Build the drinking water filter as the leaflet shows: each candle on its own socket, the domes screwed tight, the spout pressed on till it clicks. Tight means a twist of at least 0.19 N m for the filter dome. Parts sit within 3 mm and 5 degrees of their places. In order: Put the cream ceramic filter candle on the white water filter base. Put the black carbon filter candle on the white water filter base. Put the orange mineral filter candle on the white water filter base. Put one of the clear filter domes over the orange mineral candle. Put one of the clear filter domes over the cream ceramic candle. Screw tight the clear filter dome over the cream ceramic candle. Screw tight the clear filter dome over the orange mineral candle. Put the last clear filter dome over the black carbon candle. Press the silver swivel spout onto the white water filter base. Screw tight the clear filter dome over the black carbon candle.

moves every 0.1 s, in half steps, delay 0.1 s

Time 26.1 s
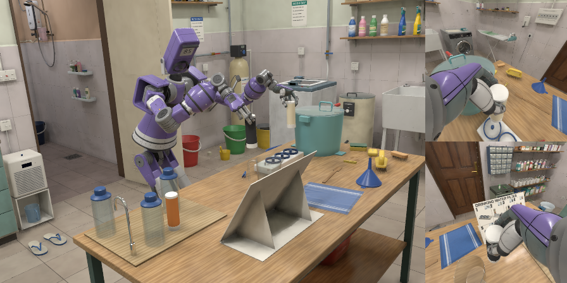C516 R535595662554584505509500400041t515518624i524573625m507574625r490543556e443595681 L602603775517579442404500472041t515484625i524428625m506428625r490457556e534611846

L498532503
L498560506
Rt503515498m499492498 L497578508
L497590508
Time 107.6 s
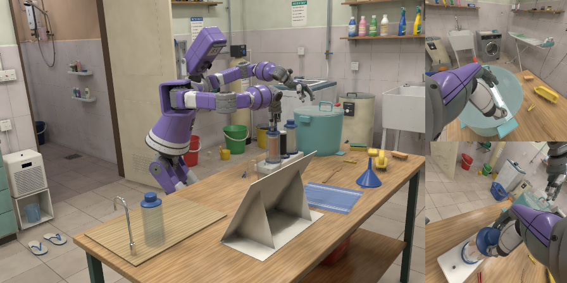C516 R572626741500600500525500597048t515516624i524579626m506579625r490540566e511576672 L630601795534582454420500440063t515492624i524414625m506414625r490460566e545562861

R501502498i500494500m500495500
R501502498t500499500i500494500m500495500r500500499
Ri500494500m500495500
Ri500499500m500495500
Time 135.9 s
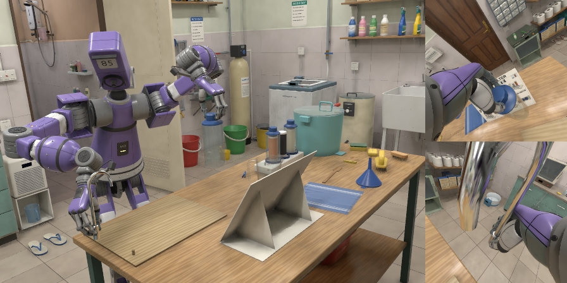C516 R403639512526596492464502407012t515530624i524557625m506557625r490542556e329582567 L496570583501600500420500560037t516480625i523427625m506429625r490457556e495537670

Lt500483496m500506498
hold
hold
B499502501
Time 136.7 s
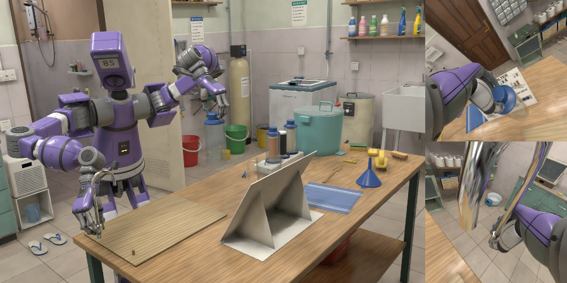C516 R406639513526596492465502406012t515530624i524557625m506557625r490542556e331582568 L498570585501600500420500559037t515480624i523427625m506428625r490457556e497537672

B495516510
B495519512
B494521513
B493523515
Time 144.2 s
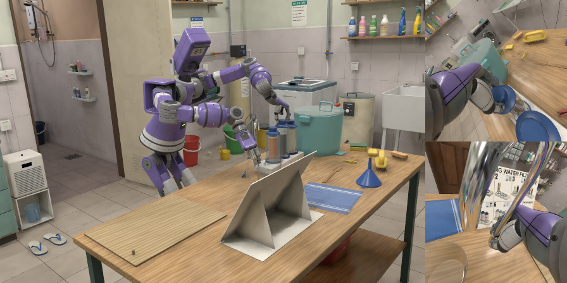C516 R540639651527596505515501401012t515530624i525557625m506557625r490543556e449582662 L587623758500600500411500454037t515480624i523427625m506428625r490457556e551554818

L500514500
L500508500
L500502500
L501502498
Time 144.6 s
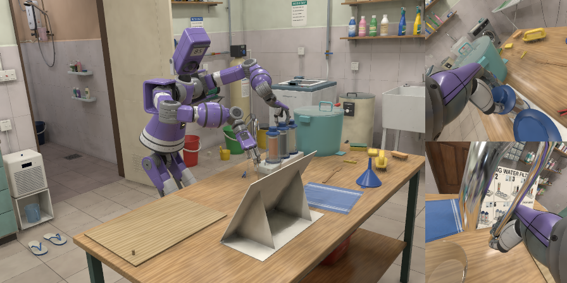C516 R540639651527596505515501401012t515530624i525557625m506557625r490543556e449582662 L587625758500600500411500454037t514480624i523428625m506428625r490457556e552556817

hold
hold
L501502498500520500500t503483497i499510497m501506498
L501502498500542500500
L501502498500568500500e498494562
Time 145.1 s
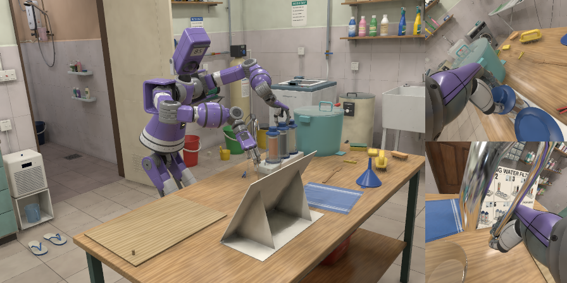C516 R540639651527596505515501401012t515530624i525557625m506557625r490543556e449582662 L587625758500600500407500462037t514480624i523428625m506428625r490457556e552556819

L501502498500586500500
L501502498500594500500e494506586
L498502499499598502500
L498502499499596502500e491518569
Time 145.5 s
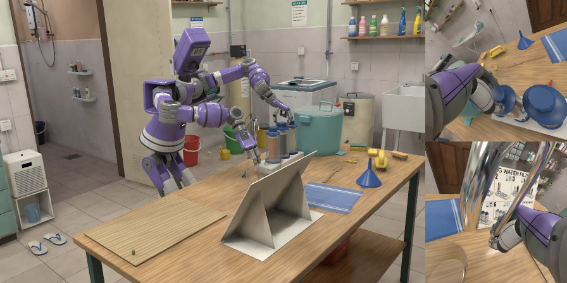C516 R540639651527596505515501401012t515530624i525557625m506557625r490543556e449582662 L587625758500600501403500524037t514480624i523428625m506428625r490457556e552556833

L498502499497594501500
L498502499498586499500
L498502499498580499500
L498502499500574500500
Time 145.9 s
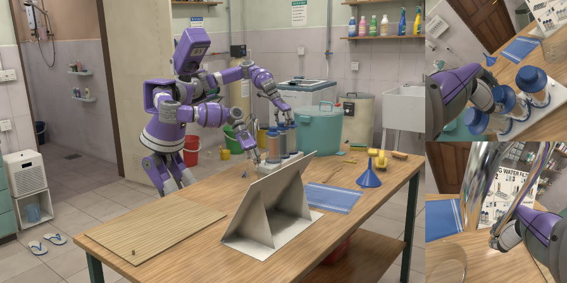C516 R540639651527596505515501401012t515530624i525557625m506557625r490543556e449582662 L587625757500600500438500578037t514480624i523428625m506428625r490457556e550560846

L498500499500574500500e508546503
L498500499500576500500e511564495
L500502500500582500500
L500502500500590500500
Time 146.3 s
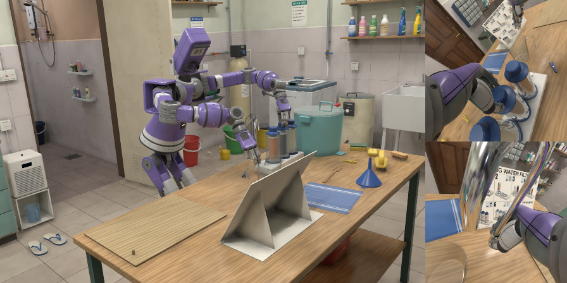C516 R540639651527596505515501401012t515530624i525557625m506557625r490543556e449582662 L587625757500600500488500599037t515480624i523427625m506428625r490457556e551569847

L498502499497582501500
L497502501499560502500t502486497i499509498m500505499
L497500501500536500500t501494499i500504499m500502499
Lt500501500i500499500m500499500
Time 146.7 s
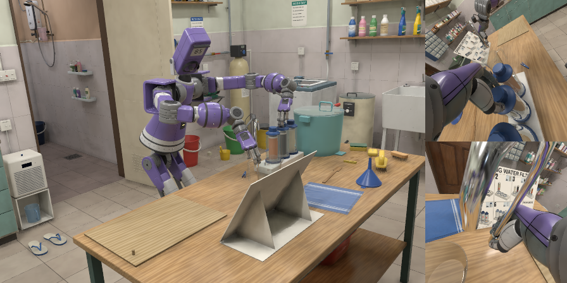C516 R540639651527596505515501401012t515530624i525557625m506557625r490543556e449582662 L587625757499600499538501592037t515480624i523427625m506428625r490457556e554576837

L499498502
L499496502t500501500i500498500m500498500
L500496500501482498500t501501500i500497500m500497500e497486518
L502498501501460498500t501504500i500495500m500495500
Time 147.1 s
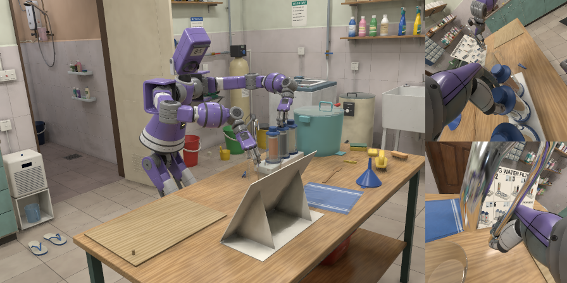C516 R540639651527596505515501401012t515530624i525557625m506557625r490543556e449582662 L587625757500600500540500592042t515483625i523426625m506426625r490457556e555576835

L501500503500434500500t501508499i500493500m500492500r500502505
L502498501500414500500t500506500r500503506e482464558
L500500500500410500500i500497501r500502508
L498498499498414499500e485452529
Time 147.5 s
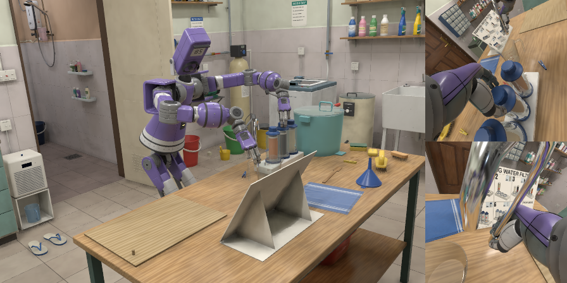C516 R540639651527596505515501401012t515530624i525557625m506557625r490543556e449582662 L587625758500600501489499599056t515489624i523419625m506418625r490459561e552572845

L498502499498420499500t500499500r500500504
L498500499498420499500e497478498
Rt502517494i497490496m500494497 L500500500500420500500e504500488
L501498498500414500500
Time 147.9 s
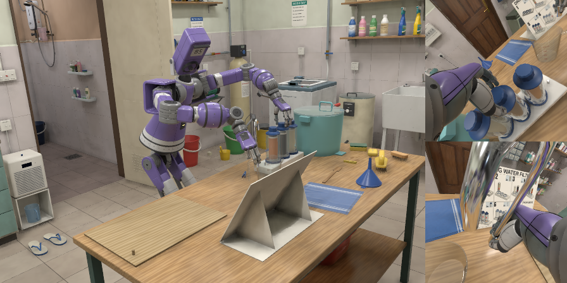C516 R540639651527596505515501401012t515530624i525557625m506557625r490543556e449582662 L587625757500600500436500576056t515489624i523418626m506418625r490460566e550564848

L501498498500404500500
L501500498500396500500e514484427
L501500498500392500500
L500500500501392498500
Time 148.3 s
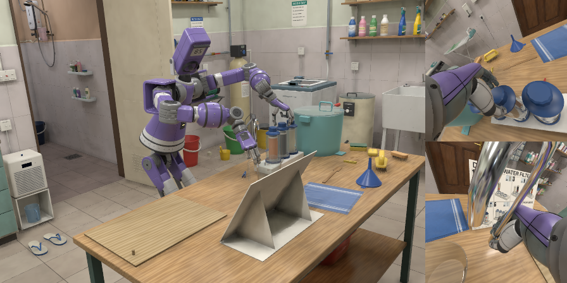C516 R540639651527596505515501401012t515530624i524557625m506557625r490543556e449582662 L587625757499600499402500517056t515489624i523418626m506418625r490460566e552563839

L500502500503394499500e504490396
L500500500502402501500t500499500
L498498499502422501500t500494500i500502500m500502500
L497500501502450501500t500498500i500501500m500501501e496502453
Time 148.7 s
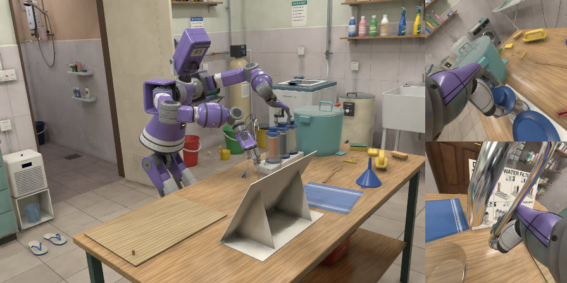C516 R540639651527596505515501401012t515530624i524557625m506557625r490543556e449582662 L587625757500600499412500453056t515489624i523418626m506418625r490460566e554561819

L499504502502478501500t500495500i500505500m500505501
Lt500496500i500505500m500505500
L497506501502500501500i500505500m500506500
L498502499t500496500i500506500m500506500
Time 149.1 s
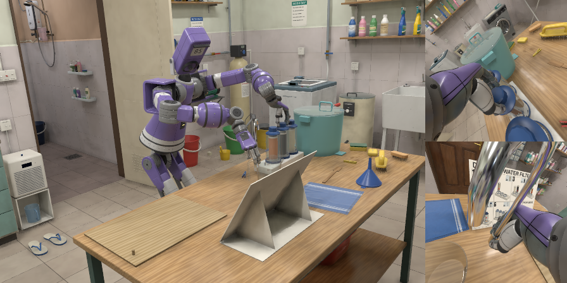C516 R540639651527596505515501401012t515530624i524557625m506557625r490543556e449582663 L587625757500600500424500435045t515483624i523423626m506423625r490460566e553562813

Lt500496500i500506500m500505500
Li500506500m500506500
Li500502499m500502499
Lt500490498i500505498m500504498r500500498
L500502500500510500500t501483496i499508498m500507497r500500497
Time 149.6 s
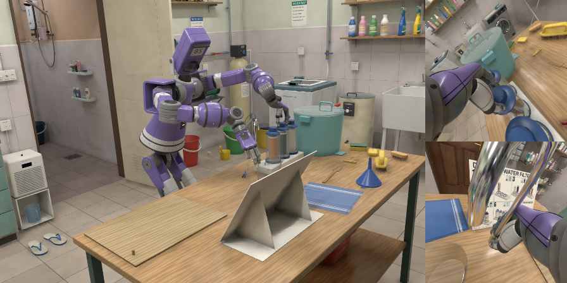C516 R540639651527596505515501401012t515530624i524557625m506557625r490543556e449582663 L587626757500600500424500435039t515482625i524427626m506427626r490460566e553562813

L500500500500530500500t501483496
L500500500500556500500t501483497i499509499m500509498r500500497
L502500501500580500500r500500497e502492572
L500500500498598499500
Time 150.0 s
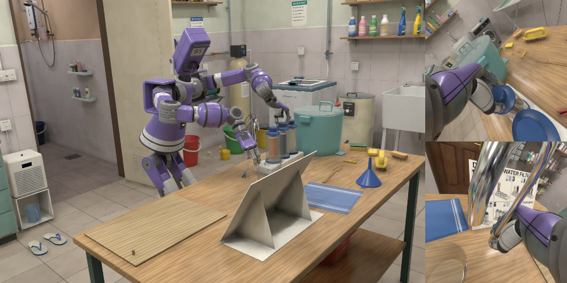C516 R540639651527596505515501401012t515530624i524557625m506557625r490543556e449582662 L587626757500600500409500459037t516480624i524428625m506428625r490460562e554562818

L500500500498604499500t501482496r500500497e495504596
L500502500499606502500
L500502500499606502500e486512583
L500502500499602502500i499509498r500499498
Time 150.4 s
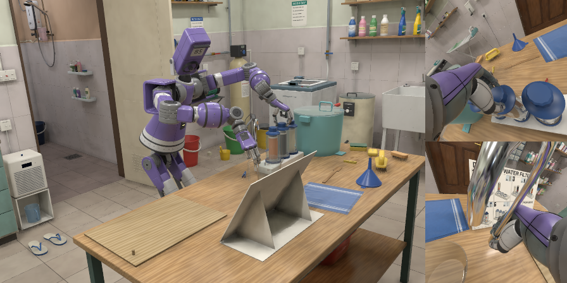C516 R540639651527596505515501401012t515530624i524557625m506557625r490543556e449582662 L587626757500600500406500533037t516480624i524428626m506428625r490460559e553562837

L500502500500592500500
L500502500499584502500
L502500501499582502500r500499499
L502500501498580499500
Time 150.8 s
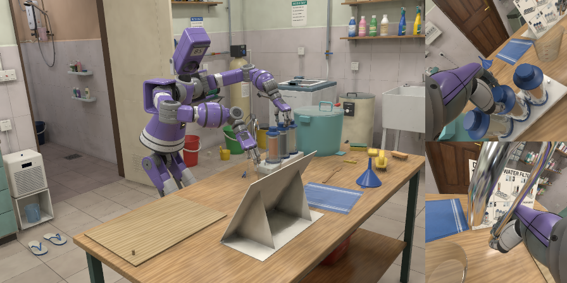C516 R540639651527596505515501401012t515530624i524557625m506557625r490543556e449582662 L587626757500600500446499584037t516480624i524428626m506428625r490459557e551565847

L500500500498580499500e508546491
L500502500500588500500e514558469
L500502500502596501500
L500502500500584500500
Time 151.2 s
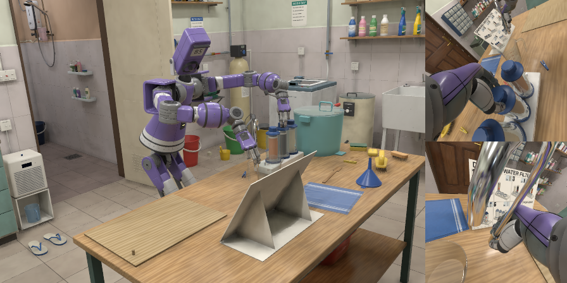C516 R540639651527596505515501401012t515530624i524557625m506557625r490543556e449582662 L587626757500600500505500600037t516480624i524428626m506428625r490458556e552574846

L500500500500562500500t499487497i499507498m500506498r500499500
L500500500500534500500t499496499i500502499m500502499
L500498500t500501500i500499500m500499500r500501500
L500496500t500501500m500498500r500501500
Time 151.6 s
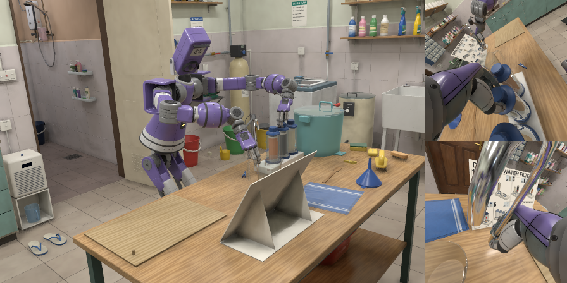C516 R540639651527596505515501401012t515530624i524557625m506557625r490543556e449582662 L587626757500600499541501591038t517481624i524428625m506428625r490457556e554579836

L500496500503496499500t500501500i500498500m500498500
L500498500500478500500t500502500i500498500m500498500
L500500500500456500500t499505500i500494500m500494500r500500502
L501500503500432500500t499508500i500492500m500492500r500501505e487480557
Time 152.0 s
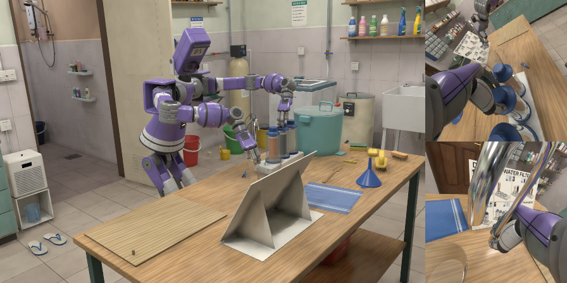C516 R540639651527596505515501401012t515530624i524557625m506557625r490543556e449582662 L587625757500600500531500595043t517483624i524425625m506425625r490458556e554578837

Rt501517495i498490496m500494498 L499500502500416500500t499505500r500501505
L497498501500410500500r500501506
L498498499500414500500r500501505
L500500500498416499500
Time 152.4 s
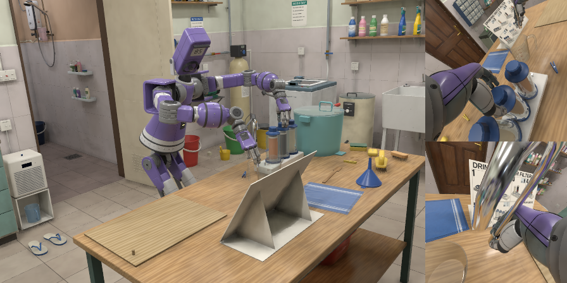C516 R540639651527596505515501401012t514530624i524557625m506558626r490543556e449582662 L587625757500600501471499596056t516489624i524418625m506418625r490459563e552573847

L500500500498414499500r500500502e501492496
L500498500500410500500
L501500498500406500500
L501500498500398500500
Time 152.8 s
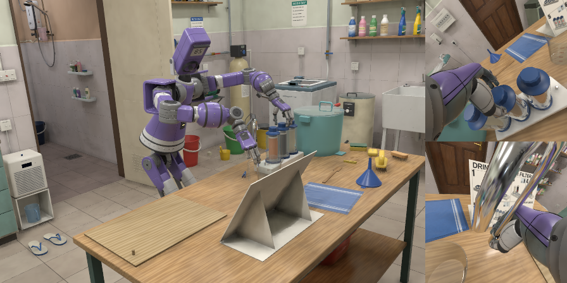C516 R540639651527596505515501401012t514530624i524557625m506558626r490543556e449582662 L587625758500600500420500560057t515489624i524418625m506418625r490460566e551570847

L501500498500394500500e517492419
L501500498500394500500
L500500500503392499500e509486399
L499502502503394499500t500497500i500502500m500502500e503486397
